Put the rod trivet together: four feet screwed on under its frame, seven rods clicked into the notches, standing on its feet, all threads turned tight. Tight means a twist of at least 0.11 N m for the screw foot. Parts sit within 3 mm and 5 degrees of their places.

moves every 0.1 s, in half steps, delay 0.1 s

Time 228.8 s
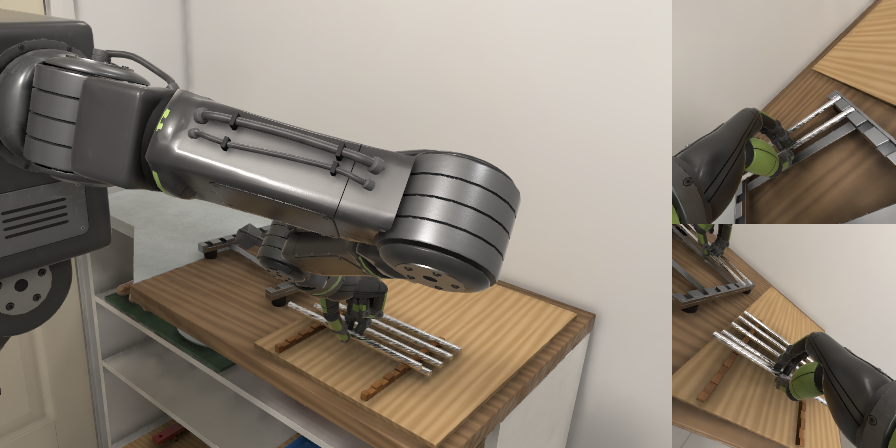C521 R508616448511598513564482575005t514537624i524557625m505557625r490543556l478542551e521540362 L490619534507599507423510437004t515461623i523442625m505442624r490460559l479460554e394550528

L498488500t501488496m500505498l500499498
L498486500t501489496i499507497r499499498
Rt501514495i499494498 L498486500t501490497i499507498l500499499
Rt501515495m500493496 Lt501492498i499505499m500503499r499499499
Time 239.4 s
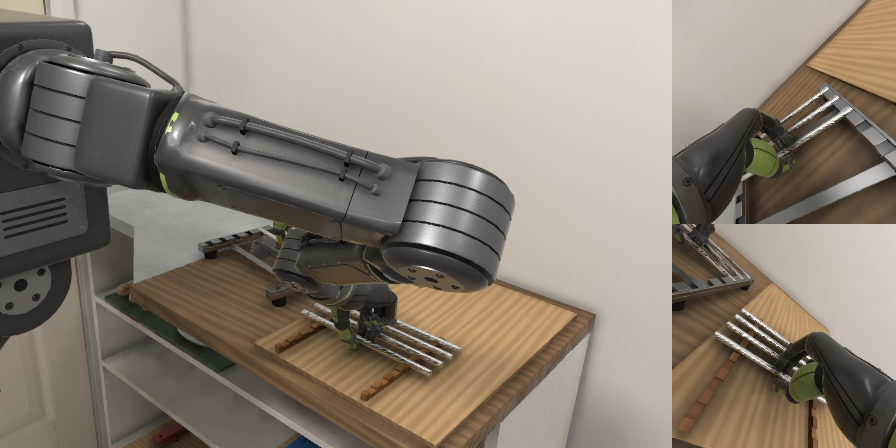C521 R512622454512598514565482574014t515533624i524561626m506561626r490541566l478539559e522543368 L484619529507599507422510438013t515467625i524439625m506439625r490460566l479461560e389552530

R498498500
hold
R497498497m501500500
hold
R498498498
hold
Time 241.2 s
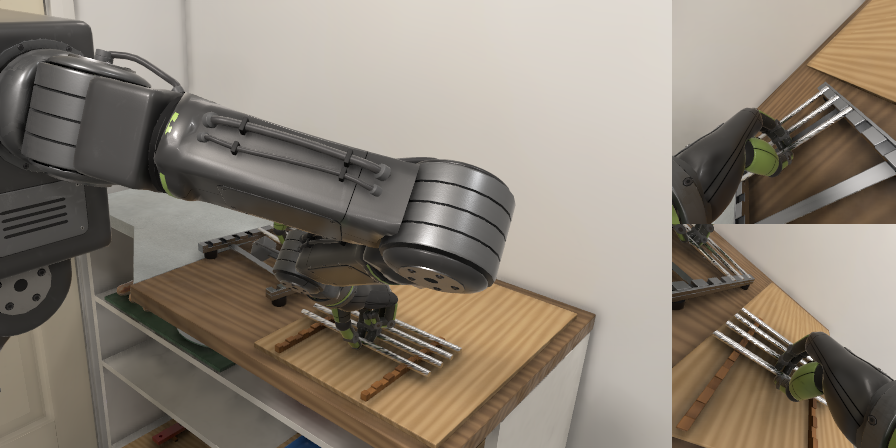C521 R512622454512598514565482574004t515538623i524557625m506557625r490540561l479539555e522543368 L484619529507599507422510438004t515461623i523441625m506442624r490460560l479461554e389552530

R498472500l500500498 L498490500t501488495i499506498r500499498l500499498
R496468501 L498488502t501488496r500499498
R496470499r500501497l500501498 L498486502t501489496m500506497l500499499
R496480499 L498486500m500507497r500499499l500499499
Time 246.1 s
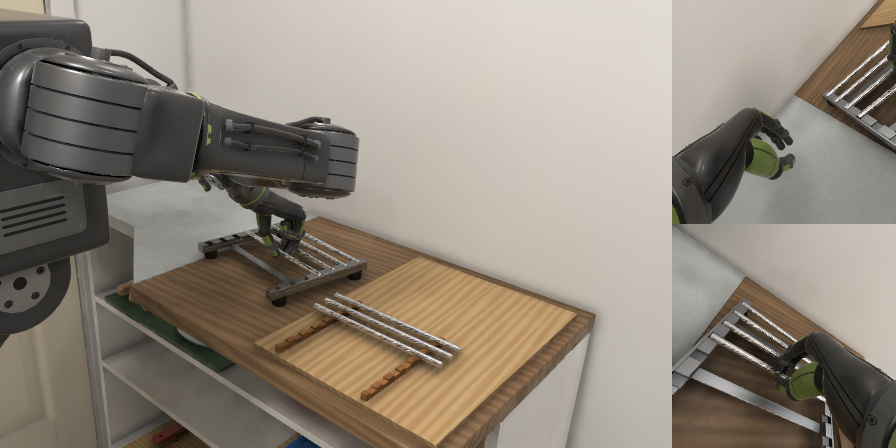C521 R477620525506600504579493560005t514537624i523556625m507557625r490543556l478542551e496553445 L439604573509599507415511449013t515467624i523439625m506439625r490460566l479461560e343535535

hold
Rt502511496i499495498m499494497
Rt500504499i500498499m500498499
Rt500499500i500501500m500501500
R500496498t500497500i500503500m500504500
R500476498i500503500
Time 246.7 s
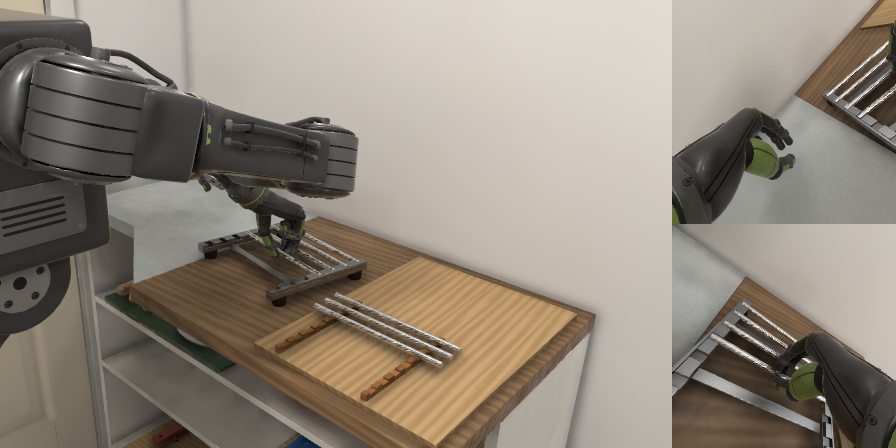C521 R477620525506600504579492560007t514535624i524557625m507557625r490543556l478542551e496554445 L439604573509599507415511449013t515467624i523439625m506439625r490460566l479461560e343535535

R501456494 L502498492
R514452474502498500500t500499500r500498502l500499502e530470484 L515500477502498498500
R527462451502496500500i500501500r500499504 L530502455502496498500
R542478427502494498500t501499500m500501500r500497504l501498505 L548504430503494497500
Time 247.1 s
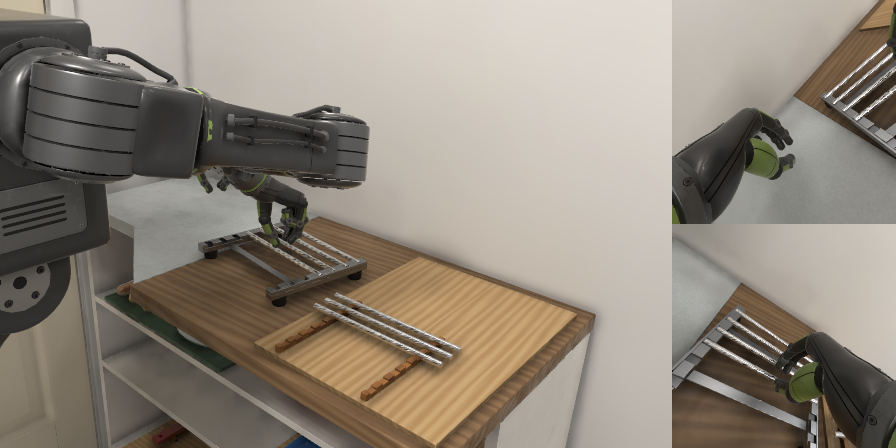C521 R478613523506600505579492561012t514533624i524560625m507561625r490543556l478542551e499550443 L440604572510599507415512448013t515467624i523439625m506439625r490460566l479461560e344535535

R551490415502492498500r500499506l501497504 L558504418503494497500
R555498407502492498500r500500504l501499505e561488417 L562506413503494497500e546526506
R555500405503492497500i500501500r500500504l501500504e556484412 L562508411503492497500e552526505
R555498407501492496500l500500502e549486406 L562508413503492495500e561528503
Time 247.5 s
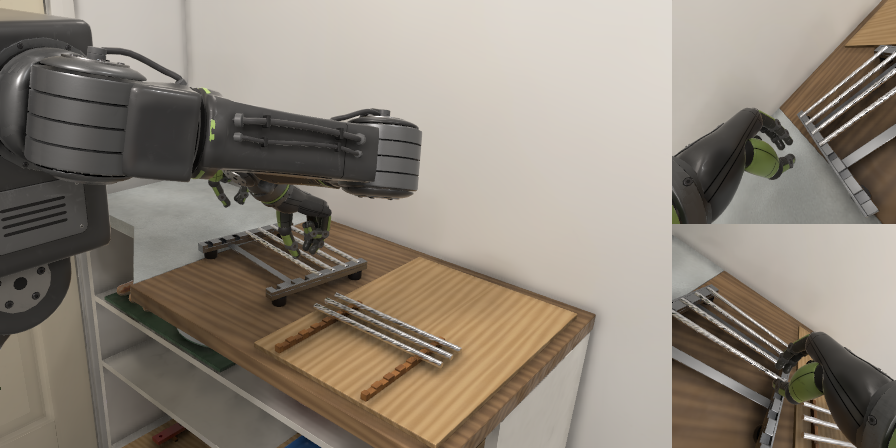C521 R490610503508599508575489565014t515532624i524560625m507561625r490541563l479539557e513547427 L453606553512599510418515445013t515467624i523439625m506439625r490460566l479461560e351540536

R555498407500492498500r500500502l500500501e544486399 L562508413503494497500e572534497
R555498407502492498500r500500501l500500501e535484393 L562506413503494497500e575536494
R553500407503492497500r500500501e528486387 L562506413503492497500e580536489
R553498407503492497500e519484383 L558510418503492497500e579534484
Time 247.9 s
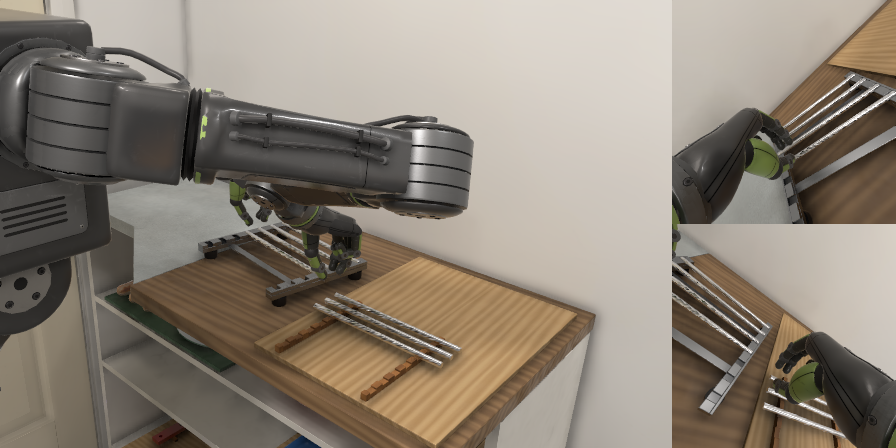C521 R502610484509599510571486569014t515532624i524561625m507561625r490540566l478539559e522543405 L467608534515598512422519441013t515467624i523439625m506439625r490460566l479461560e365547536

R555500407502492498500e509482379 L550514427503494497500e572532481
R552500409502492498500e498482377 L530528453e547532481
R549502414503492497500e488484385 L513544478e524530485
R531520441 L501542496500500498500e508524490
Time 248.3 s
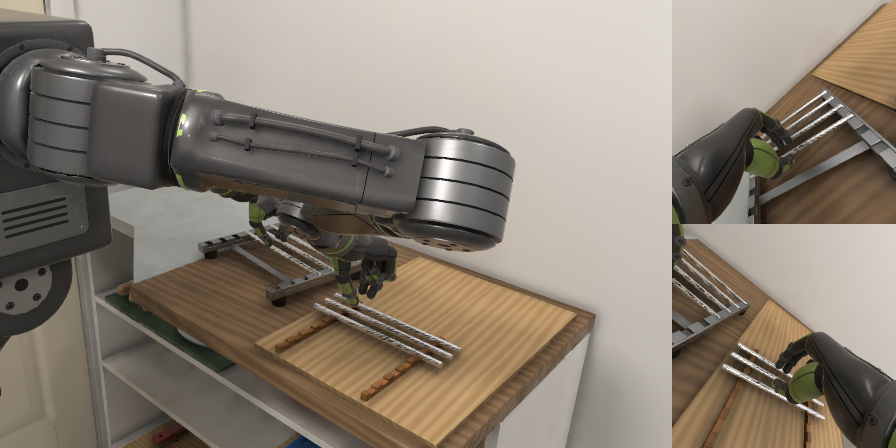C521 R514611464511599513566483573014t515532624i524561625m507561625r490540566l479539560e524540378 L476613521516598514424521438013t515467624i523439625m506439625r490460566l479461560e379554532

R514536472 L498532502
R504530493 L495530503
L494538501
L492538498m501499502
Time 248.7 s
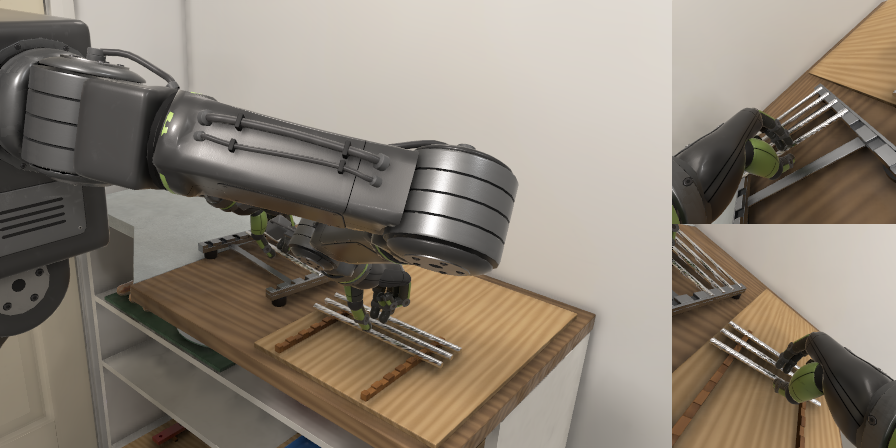C521 R517616458511598514565482574014t515532624i524561625m507561625r490540566l479539560e523540369 L477617521519597516425524439012t515467624i523440625m506440623r490460566l479461560e380558530

hold
Lm501497505
L489534496i501499501m501497506
Lm501496506
Lm501495507
R499500504 Lm500494507
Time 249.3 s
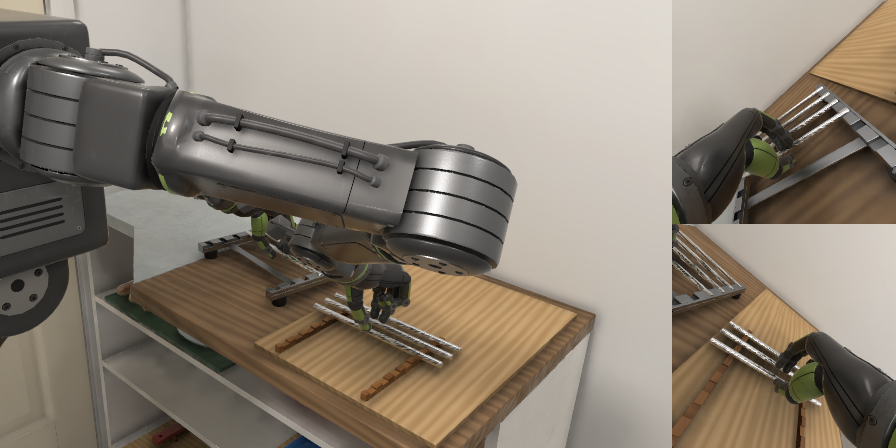C521 R517616458511598514565482574014t515532624i524561625m507561625r490540566l479539560e523540369 L477618522519597517425526439011t515467624i524440626m506442622r490460566l479461560e381559530

R499500506 Li500498500
Lm500493507
Lm501492507
Lm501491507
Li500501500
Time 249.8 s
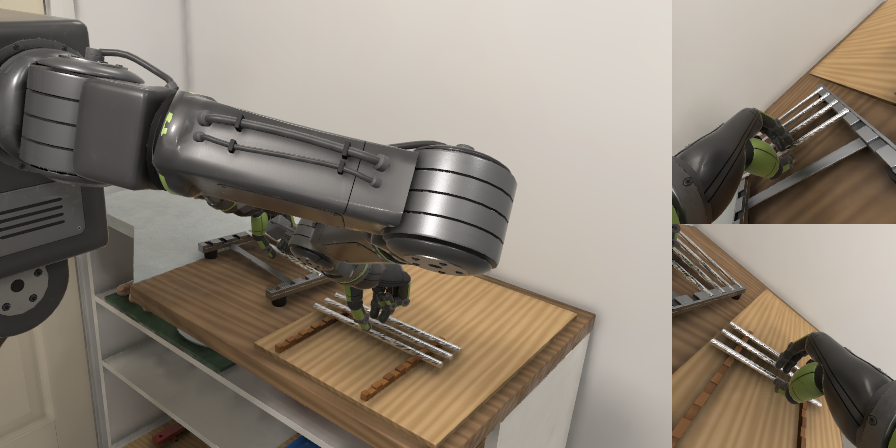C521 R517616458511598514565482574014t515532624i524561625m507561625r490540566l479539560e523541369 L477617522519597517425526439011t515467624i524439626m506442623r490460566l479461560e381559530

R499506504 L488530497m501490508
R499518504 L490514498m501489508
R500526502 L492500498
R500522502500498500500 L494490501m501490505
R500514502 L496484501m501491503e501482506
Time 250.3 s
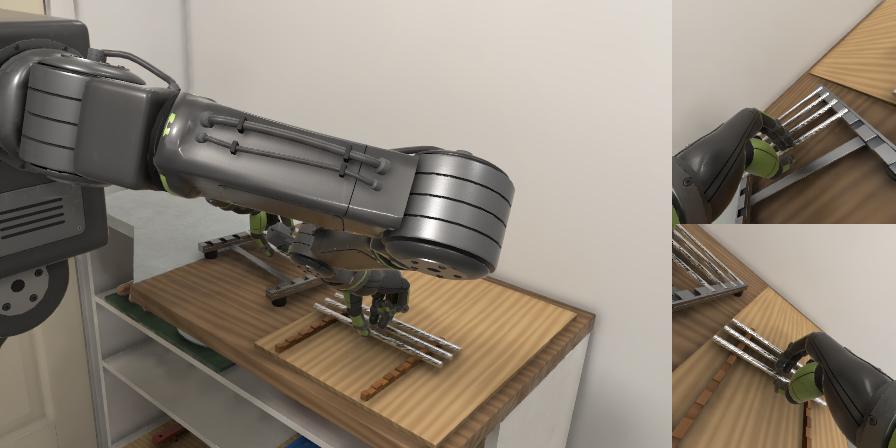C521 R517620459511598514565482574014t515532624i524561625m507561625r490540566l479539560e523542370 L476616521517597516425523439012t515467624i524439626m506440628r490460566l479461560e380558530

R498506500 L498482502m500497499e501486504
R497500497m500501501 L501486504495500505500m499506496e505486503
Ri500500501 L511494515488500516500m499507496e520478502
L517504518486500517500m500505497e527480500
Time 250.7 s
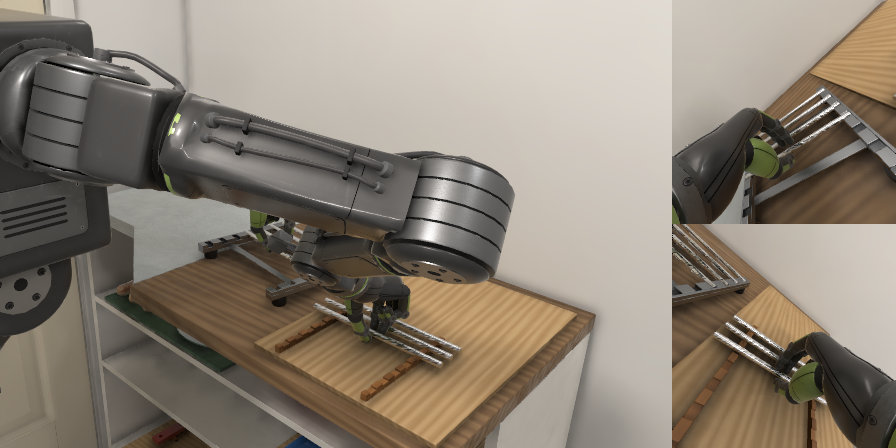C521 R517622459511598514564482574013t515532624i524561625m506561624r490540566l479539560e523543371 L477614522515598514424520438015t515467624i524439626m507434629r490460566l479461560e381555531

Rm500501501 L508520510e517498496
L500526502498500502500m500501499
L496522499
Rm500502501 L497512497
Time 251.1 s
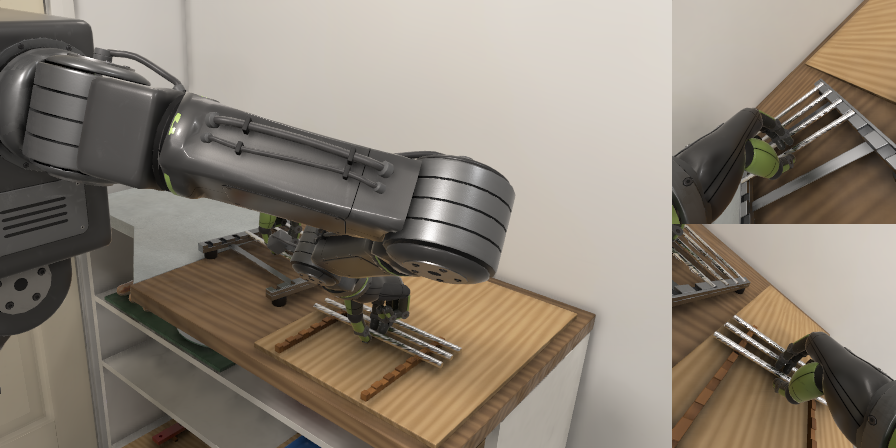C521 R517622459511598514564482574013t515532624i524561626m506560625r490540566l479539560e523543371 L479618524507599507423510437013t515467624i524439626m507439626r490460566l479461560e384554531

L498504500500500500500
Rm500502501 L498500500
hold
Rm500503501
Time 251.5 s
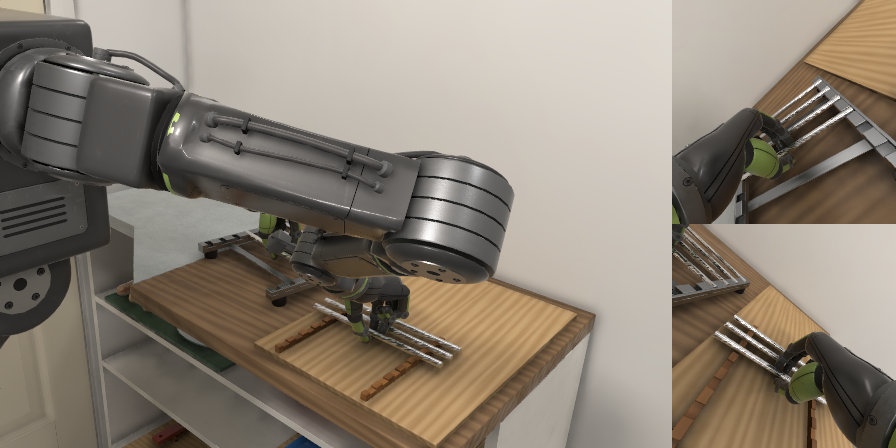C521 R517622459511598514564482574014t515532624i524561626m506561625r490540566l479539560e523543371 L479619524507600507423510437013t515467624i524439626m506439625r490460566l479461560e384555530

hold
hold
L496500501
hold
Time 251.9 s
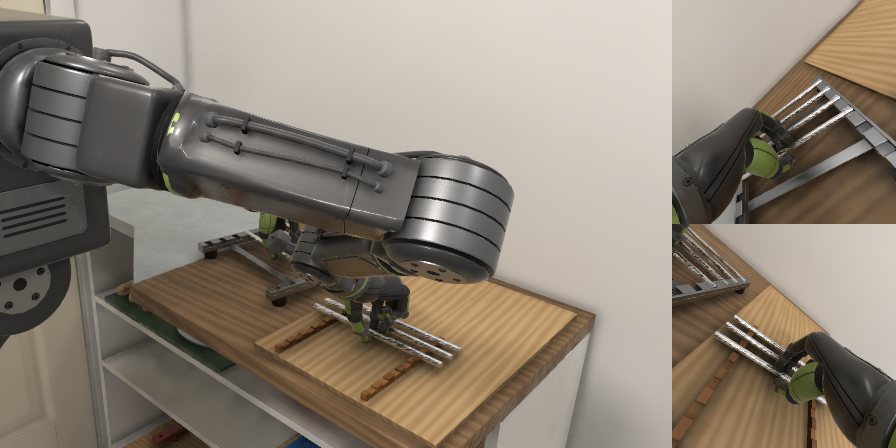C521 R517622459511598514564482574014t515532624i524561626m506561625r490540566l479539560e523543371 L479619524507599507423510437013t515467624i524439626m506439625r490460566l479461560e384555530

hold
Rt500504501i500494500m500496501 L498500502t500498500i500503500
R500500500t500504500m500495500 Lt500496499i499503499m500502499
Rt500505500m500495500 Lt501489497i499507498m500506498r500500497l500500498
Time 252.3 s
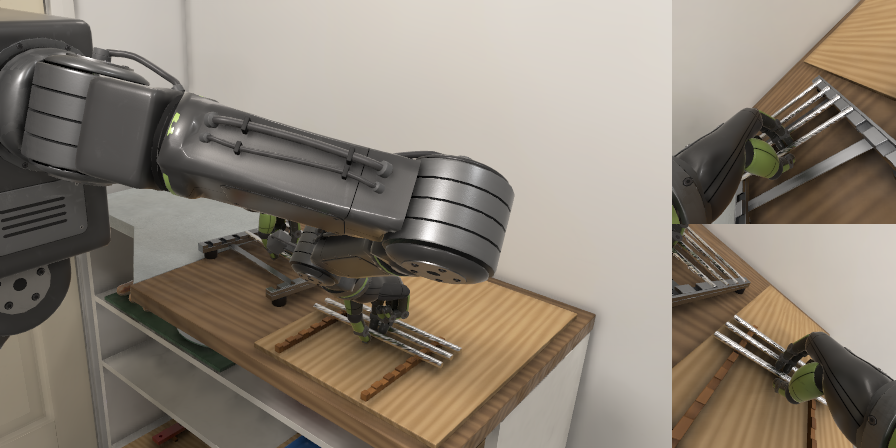C521 R517622459511598514564482574014t515533624i524561626m506562625r490540566l479539560e523543371 L478619524507599507423510437013t515467624i524439626m506439625r490460566l479461560e384555530

Rt500504498i499498498m500499498l500500499 Lt502482493i498510496m499509496l501500497
Rt501510496i499495497m500497497r500500497l500500497 L496500499t502482493i498510496m499509496r500500497
Rt501512495i499494497m500496497l501500497 Li498510496m499509496r500500497l501499497
Rt501515494i499493497m499494497r500500497 Lr500500497
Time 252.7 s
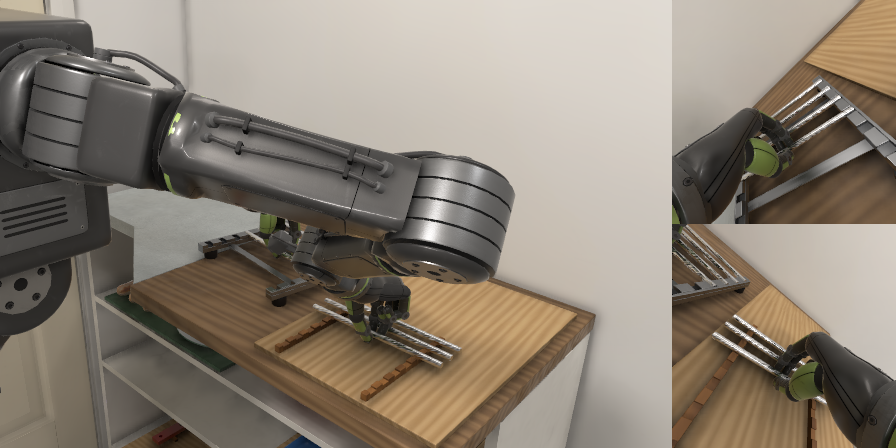C521 R517622459511598514565482574006t515536624i523557625m506557624r490540565l478539559e523543371 L479619524507599507423510437005t516461623i523442625m506442624r490460563l479461557e384555530

R498494500t502519493i498491497m499492497r500500497l501501498 Lt502484494r500500497l500500498
R496484499t502519493i498490497l501501498 L496496499t501485495r500500497l500500498
R496472501m500491496r500500497l500500498 L496492499t501486495i498509497m500508497l500500498
R498468502i498489496r500500497l500500498 L496488499t501487495r500499498l500499498
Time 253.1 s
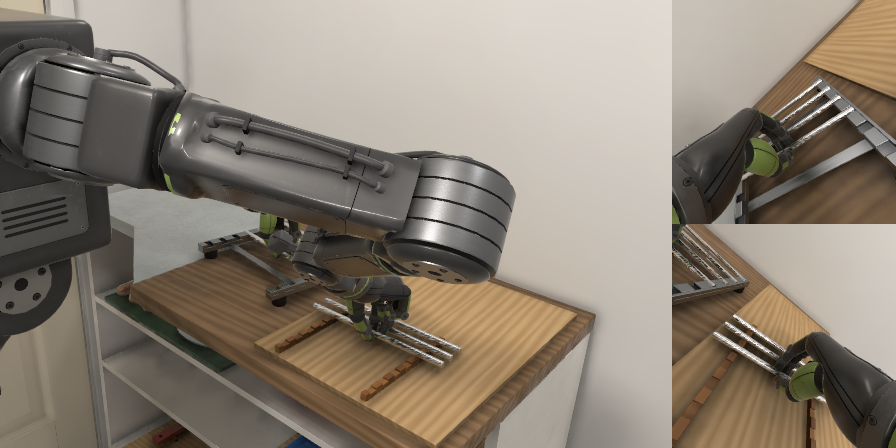C521 R517621459511598514565483574004t515538623i523557625m506557625r490540561l479540555e523543370 L479619524507599507423510437004t516461623i523442625m506442624r490460560l479460554e384555530

R498468500l500500498 L496486499t501489496i499508497m500507497r500499498l500499498
R496478499i498490496r500501497l500501498 L498486500t501491496i499507497m500506497
Lt500493497i499506498m499505497r499499499l500499499
Rt502517493i498491496m499492496l500501498 Lt500495498i500503499m500502499
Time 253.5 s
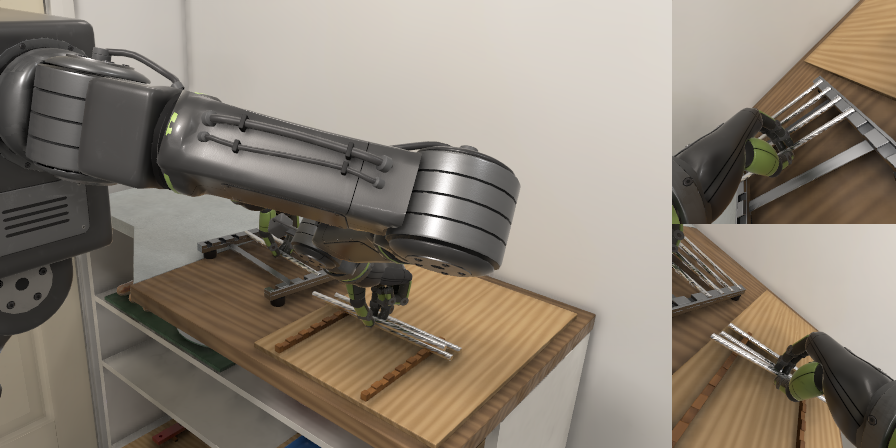C521 R517616459511598514565482574004t515537623i523556625m507557625r490540559l479540553e522541369 L478619524506600507423509437005t515461623i523442625m506442625r490459557l479459552e384554531

Lt500502501i501499501m500499501r499498500l500500501
Rt502517494r500501499l500501499 Lr500499502l501501502
Lr500500503l501501503
R497498497t503519492i498490496m499491496r499502499 Lt500500501i500501500m500501500
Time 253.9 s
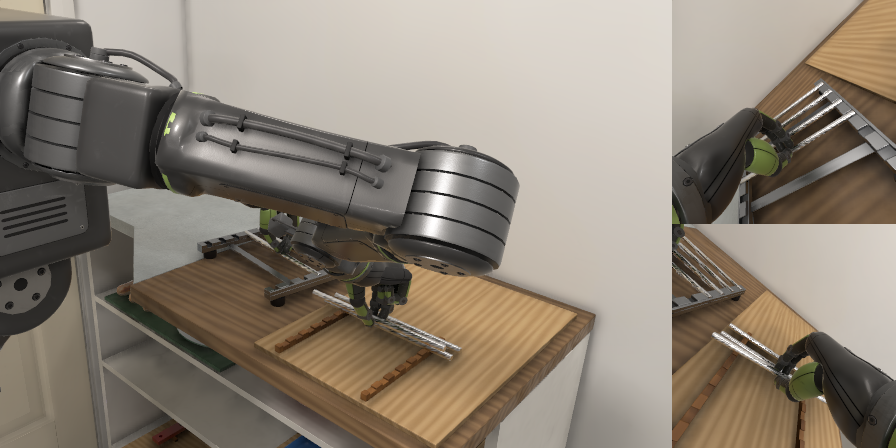C521 R517616459511598514565482574004t515537623i523556625m507557624r490541557l478541551e522541369 L479617524507599507423510437000t515458622i523445624m506444624r490458557l478459552e384554531

Lt500499500l500500501
R497496497 Lt500498499i499502499m500502499r500500499l500500499
Lt500501500i499502500m500501500
Li500501500
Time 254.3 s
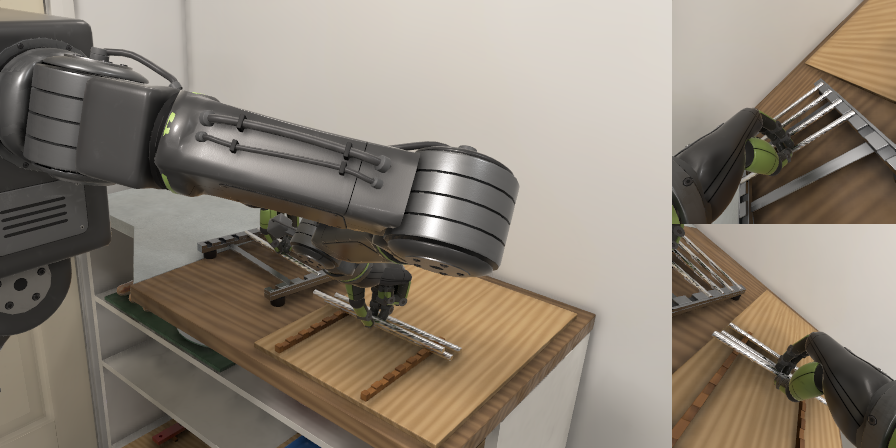C521 R517616459511598514565482574004t515537623i523556625m507557625r490543556l478542551e522541368 L478617524507600507423510437000t515457622i523445624m506445624r490458559l478459554e384554531

Lt500502501
L496486501t500503501i500499500m500499500
L493464503t500505502i500497501m500497501r500500502l500500502
R493486505 L481454521500502500500t500507502i500494501m500495501r500503504l500501503
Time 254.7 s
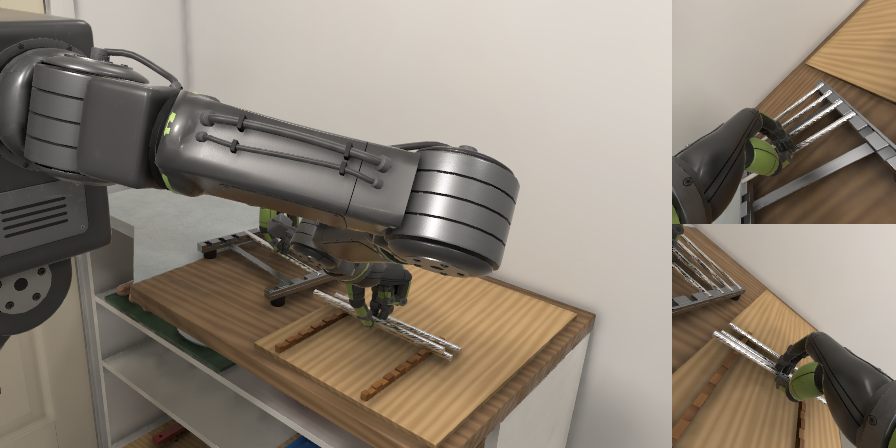C521 R517616459511598514565482574004t515537623i523556625m507557625r490543556l478542551e522541368 L478616524507600507423510437000t515459622i523445625m506445624r490458559l478460553e384553531

R487468514 L457462550500504500500t500507501m500495501r500501506e448466522
R470464535498504502500e510490547 L438474571500506498500t500505501e426468523
R449478565498506502500e515502593 L430484579500508498500i500498500r500499503l501500502e417472517
R435492586497506503500e508514624 L430488581500506498500r500500502
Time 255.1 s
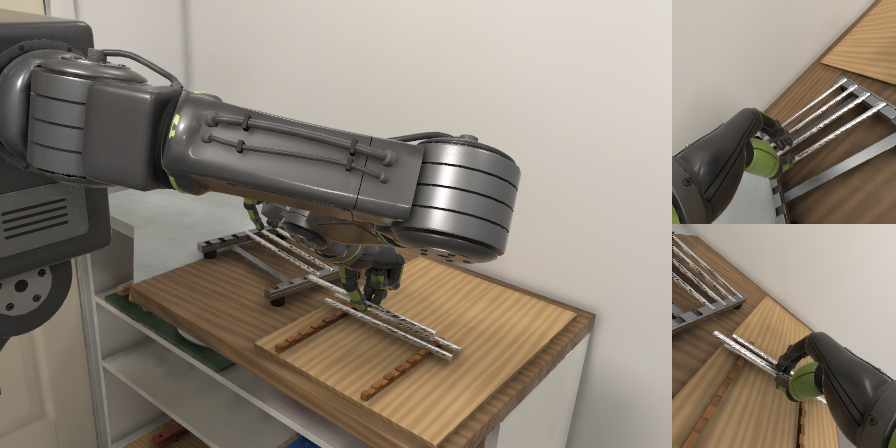C521 R513611464511599513566483573004t515537623i523556625m507557625r490543556l478542551e523539372 L469609535508599507421510440012t515467624i523440625m506440625r490460565l478461556e373547535

R430498589495506503500e496522632 L432488580500506500500
R430498587495508503500e487520628 L432488578500508500500l500500502
R431496585498508502500e475518626 L432488578500508498500
R433496586498506502500e464518619 L432486578500506498500
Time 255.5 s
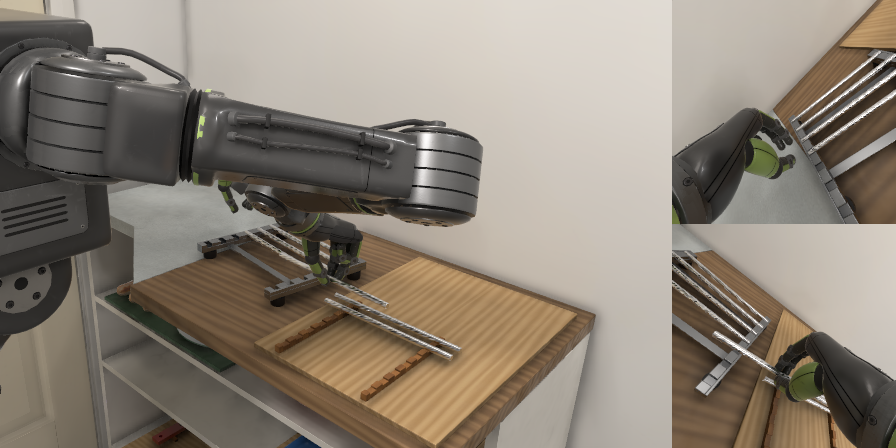C521 R498611483509599509570487570004t515537623i523556625m507557625r490543556l478542551e523543400 L454607553508599507418511444013t515467625i523439625m506439625r490460566l479461559e357542536

R432496588497506503500e455518613 L432486578500506500500
R432496588497506503500e449514606 L440488569500506500500
R432496588497506503500e439514602 L451490557
R435496584500506502500e435510593 L468492534502502500500
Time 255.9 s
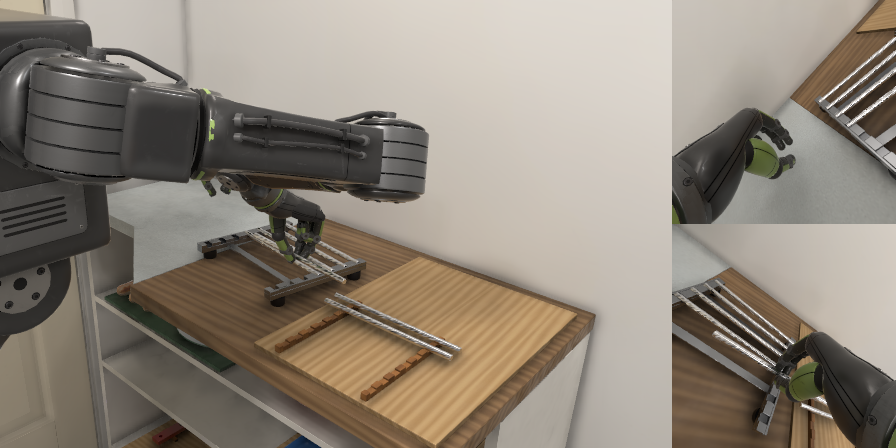C521 R483610503507600506573491567004t515537623i523556625m507557625r490543556l478542551e514547424 L441605570509599506416511448013t515467625i523439625m506439625r490460566l478461559e345537535

R437496583500506502500e431510583 L487496512
R449508565500506502500t502519493i499490496e437514564
R470528536500504502500e455520537
R489530514 L501496496
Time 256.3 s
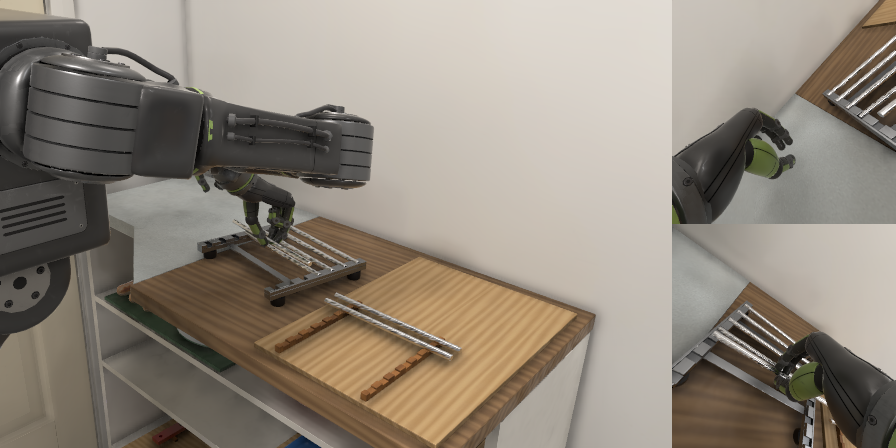C521 R472611518505600504576493564004t515537623i523556625m507557625r490543556l478542551e500549442 L438604573509599507415511448013t515467625i523439625m506439625r490460566l478461559e343536535

hold
R501500496t501518493i498491497m499492496 L501496496
hold
Rt501517494i498492497
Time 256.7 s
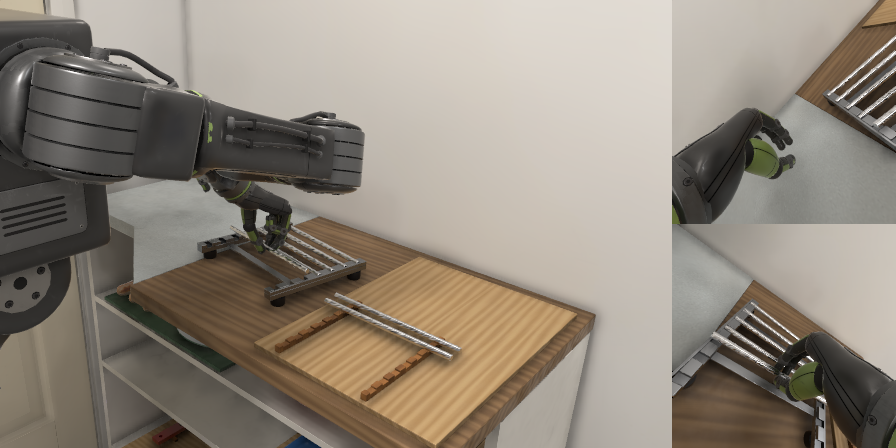C521 R470616520505600505577493564004t515537624i524556625m506557625r490543556l478542551e498552444 L438604573509599507415511448013t515467625i523439625m506439625r490460566l478461559e343536535

hold
Rt502516494m499493497
R503496495t502515494i499492497 L501496494
hold
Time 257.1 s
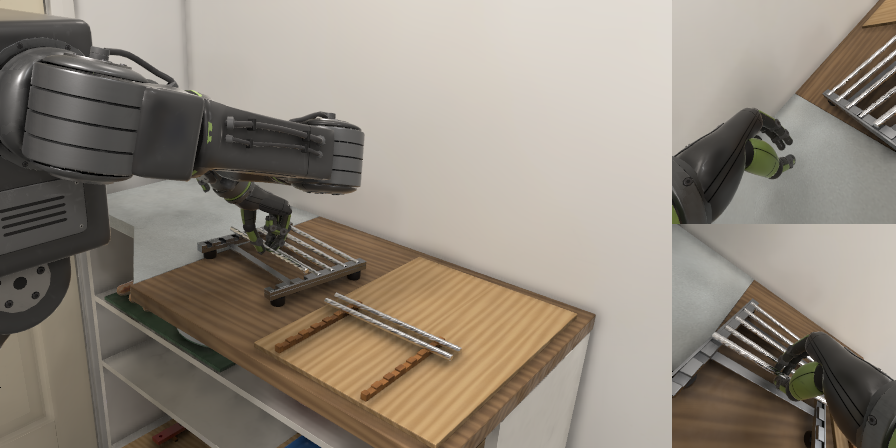C521 R470616520505600505577493564005t515537624i523556625m506557625r490543556l478542551e498552444 L438604573509599507415511448013t515467625i523439625m506439625r490460566l478461559e343536535

hold
Rt502516494 L501498496
hold
R500498498
R500506498500502500500
R498514500500504500500
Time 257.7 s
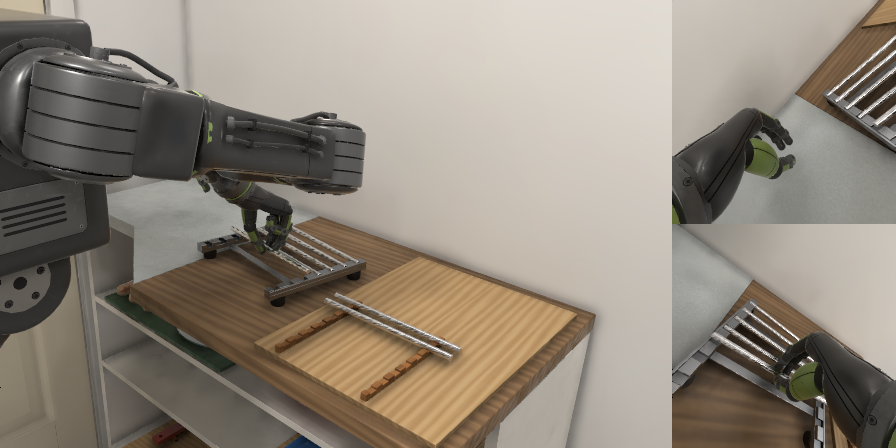C521 R471616520505600505577493564005t515537624i524556625m505557625r490543556l478542551e498552443 L438604573509599507415511448013t515467625i523439625m506439625r490460566l478461559e343536535

R498516500
R498512500
R501506496
R503504495
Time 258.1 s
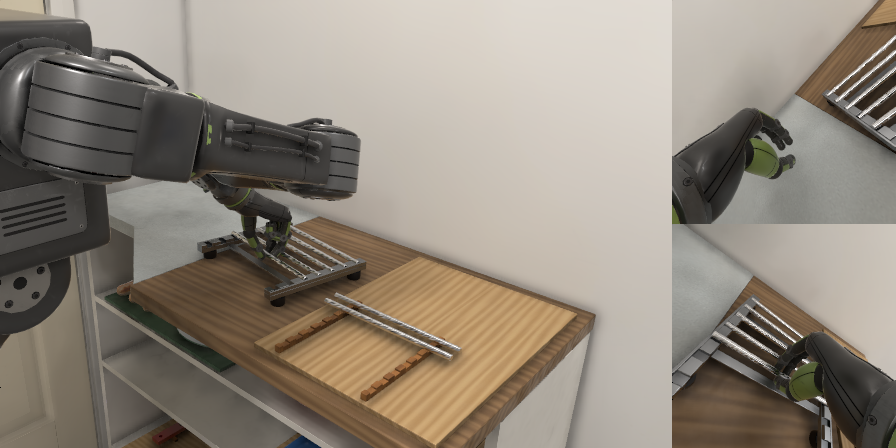C521 R470619520505600504578493562004t515537624i524556625m505557625r490543556l478542551e496554444 L438604573509599507415511448013t515467625i523439625m506439625r490460566l478461559e343536535

hold
R500502498t502517494i498491497
hold
hold
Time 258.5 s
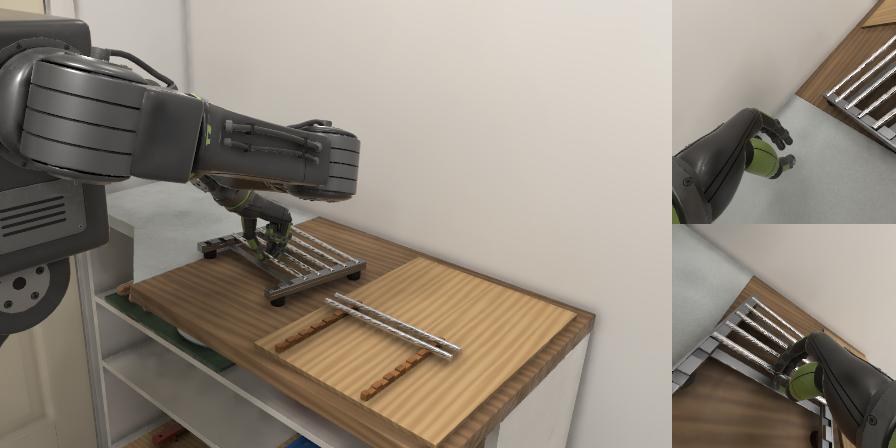C521 R471620520506600505578493562004t515537624i524556625m505557625r490543556l478542551e496554444 L438604573509599507415511448013t515467625i523439625m506439625r490460566l478461559e343536535

Rt501513495i499493497m500495497
Rt500505498i500498499m500498499
Rt500499500i500501500m500501500
R501498496t500497500i500504500m500504500
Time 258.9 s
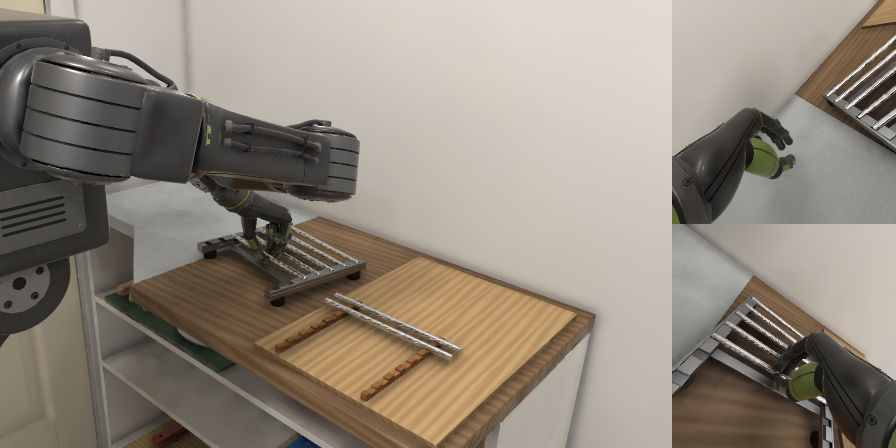C521 R471620520506600505578493562005t515536624i524556625m505556624r490543556l478542551e496554444 L438604573509599507415511448013t515467625i523439625m506439625r490460566l478461559e343536535

R501480496
R503458495 L503498495
R516452481500498500500i500502500m500501501r500498502l500499502e525470489 L514498474500498498500
R533460462502496498500m501501501r500499504l500499503e541472470 L525500450
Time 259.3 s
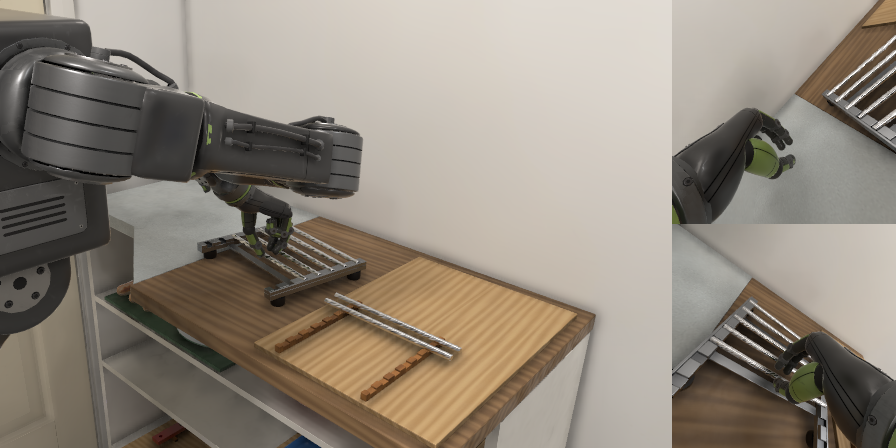C521 R471616520505600504578493562012t514533624i524560625m505560624r490543556l478542551e497552444 L439604573509599507415511448013t515467625i523439625m506439625r490460566l478461559e343536535

R552476439502496498500r501497505l501498506e556480447 L538502426503496497500
R563490424502494498500r500499506l500499504e563488427 L549504412503494497500
R570498419503492497500r500500504l500500503e563488415 L553508403503494497500
R570500421503492497500r500501503l500500502e558484410 L553506405503494495500
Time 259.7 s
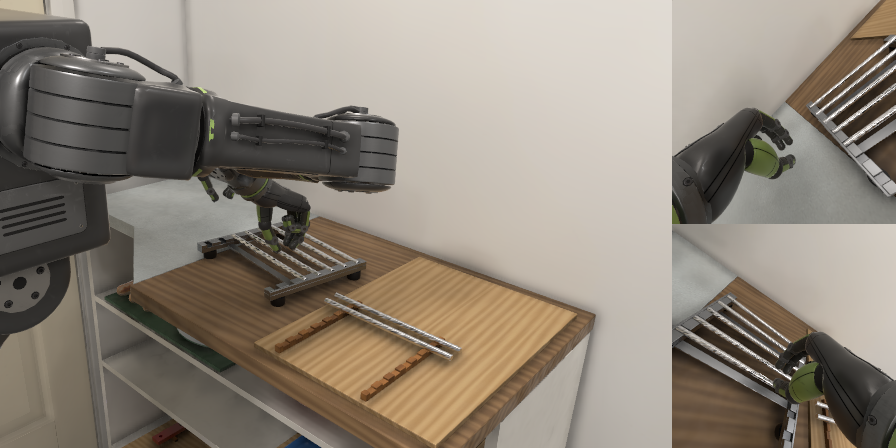C521 R481610509507600506576491565013t515533624i524561625m506561625r490540562l478540556e509548432 L446605559511599508417514446013t515467625i523439625m506439625r490460566l478461559e346539535

R570500421503492497500r500500502 L553508405503494495500
R568498420503492497500r500500502 L551506407503492497500
R568498420502494498500l501500501 L551506405503492497500
R570498419502494498500r500500501e530478390 L553508405503494497500
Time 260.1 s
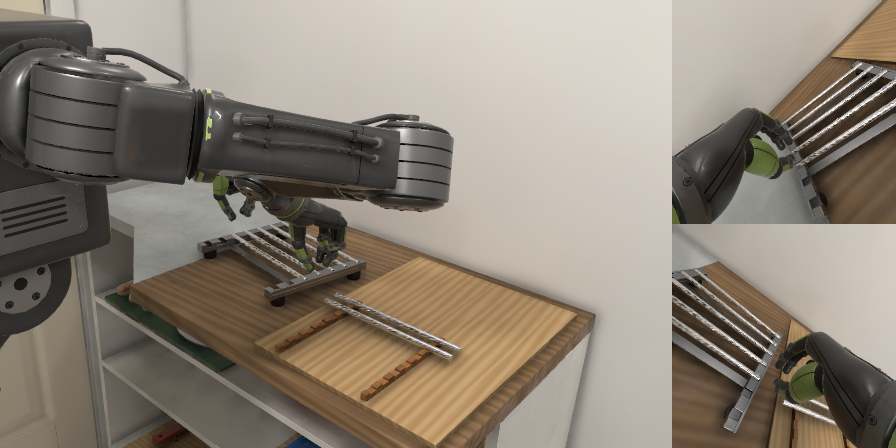C521 R496610492509599509571487569013t515533624i524561625m506561625r490541565l478540558e520545411 L458607539514598511421518442013t515467625i523439625m506439625r490460566l479461559e357547535

R570498419503492497500e519476392 L550510410503494497500
R570498421503492497500l500499501e509480391 L543514421503496497500
R568500422503492497500e501482390 L527528449
R563504427503494497500 L509542477500498498500
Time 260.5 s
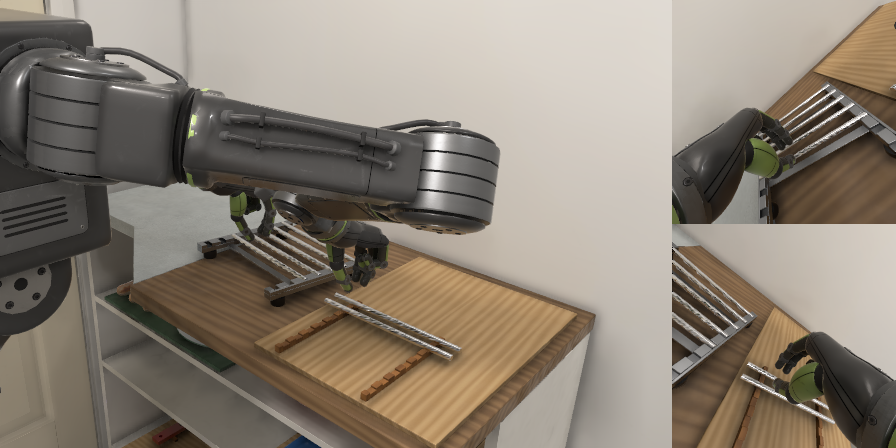C521 R512610475511599512567484573013t515533624i524561625m506561625r490541566l479540559e525540387 L469610519516598514424521439013t515467625i523439625m506439625r490460566l479461559e373556533

R541520452500496498500 L499542494
R517536477 L498534500
R503528495 L498530502e505510495
R500510500t500499500 L496536501
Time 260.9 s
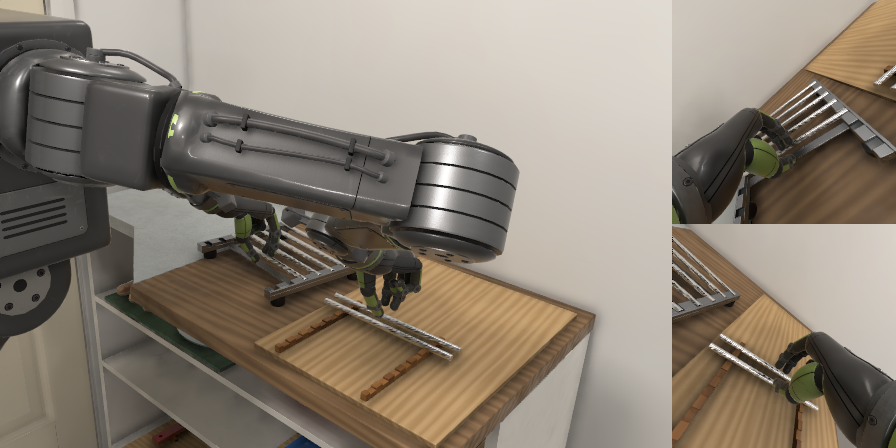C521 R521615464511598513564483575013t515533624i524561625m506561625r490540566l478539560e523540372 L471617516518597514424523439012t515467625i523439625m506441624r490460566l479461559e375561530

L492534498i501500500m500496504
L490532498m501493506
hold
Lm501491507
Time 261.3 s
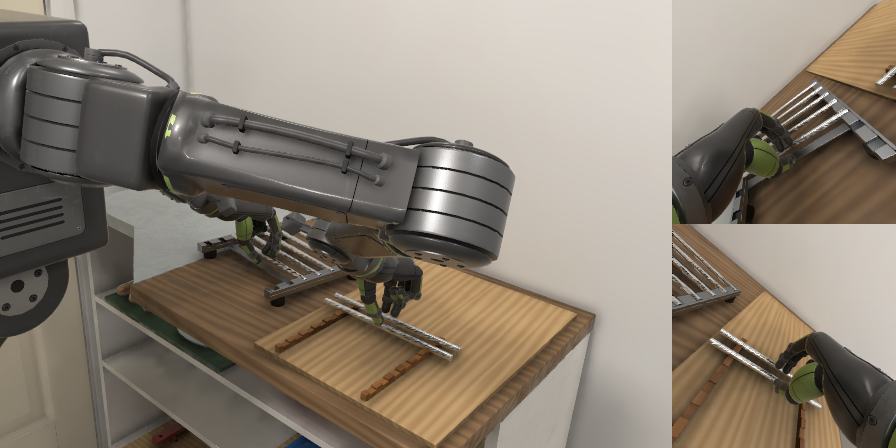C521 R522616463511598513564483575014t514532624i524561625m506561625r490540566l478539560e523541373 L471618517519597516425525439011t515467625i524440625m506444621r490460566l479461559e376561530

Li500499501m501490508
Lm501489508
R499498504 Lm501488509
R498500508 Lm501487509
Lm501486509
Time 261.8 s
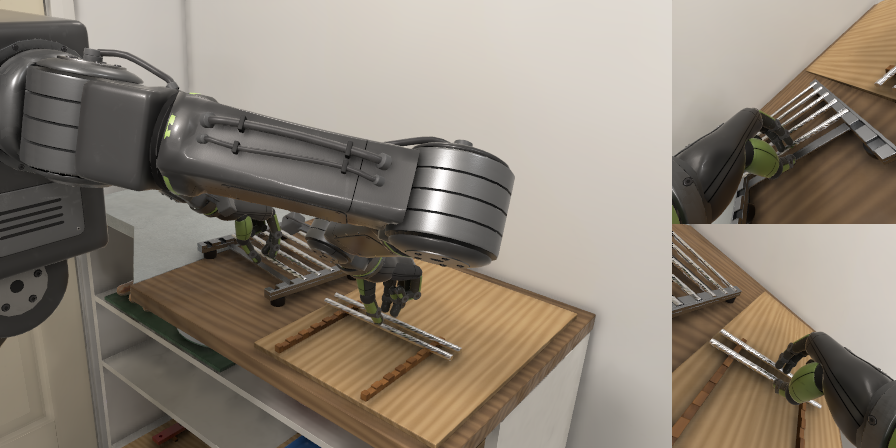C521 R521616464512598513564482575014t514532624i524561625m506561625r490540566l478539560e523541373 L471618517519597516425525439011t515467625i524440626m506444623r490460566l479461559e376561530

R501500504500500500500 Lm501485508
Lm501483508
Lm501482508
R500504502 L494530501
R498516500 L494514501m501481509
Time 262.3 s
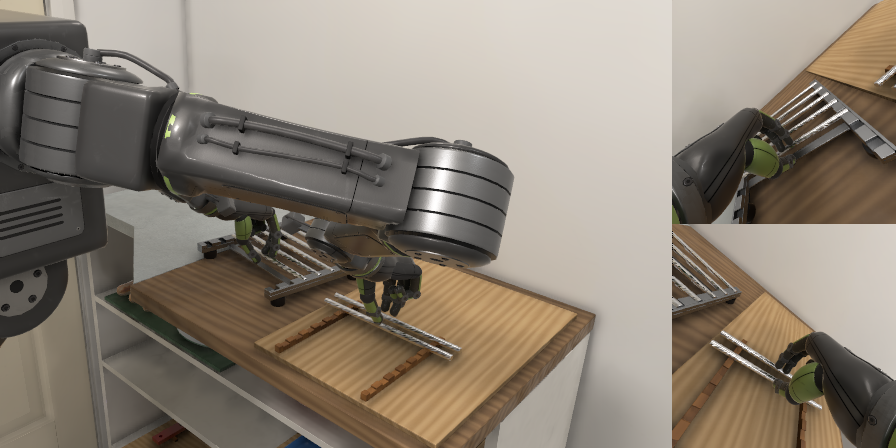C521 R521616464512598514564482575014t514532624i524561625m506561625r490540566l478539560e523541373 L471618516519597516425525439012t515467625i524439626m506443623r490460566l479461559e376561530

R498526500 L496498501
R498524500 L497488503m501482507
R500516502 L499482504
R498508500 L499480504
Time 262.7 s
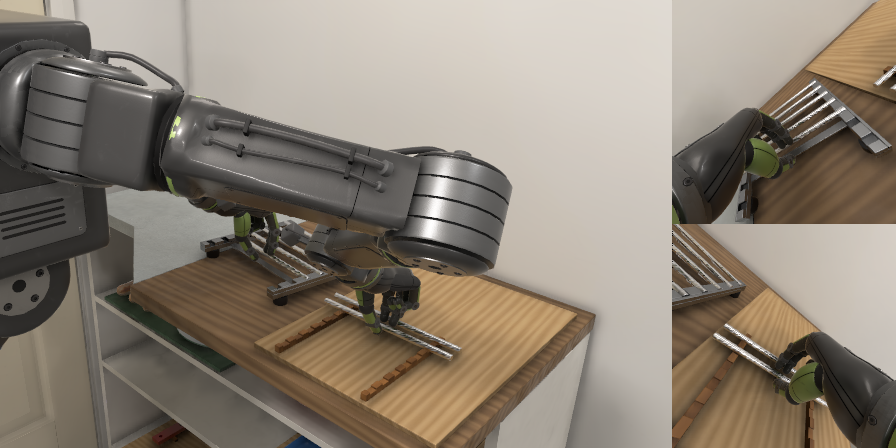C521 R521621464511598513564482575014t514532624i524561625m506561625r490540566l478539560e523543374 L470616516517597515425522438018t515467625i524439626m507430631r490460566l479461559e375560530

Rm500502501 L500486502497502503500m500507497
Ri500502501 L510492512489500512500m500514495
Rm500503502 L517500518484500517500m499513495e528472504
Rm500503501 L512516513489500512500
